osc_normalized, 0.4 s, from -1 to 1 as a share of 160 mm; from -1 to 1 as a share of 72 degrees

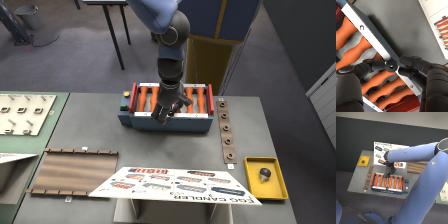R 632 -26 949, 0 0 -100, 92 -40 0, 31, tips 0 -27 158, 15 26 160, -15 26 160. Base. Camera 1013 112 1570, -52 -20 -83, -34 94 -2

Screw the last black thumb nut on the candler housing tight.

[0.000, 0.000, 0.000, 0.000, 0.000, 0.000, 0.68, 0.000, -0.022, 0.001, 0.000, -0.033, 0.000, 0.000, -0.033, 0.000, 0.000, 0.000, 0.000]
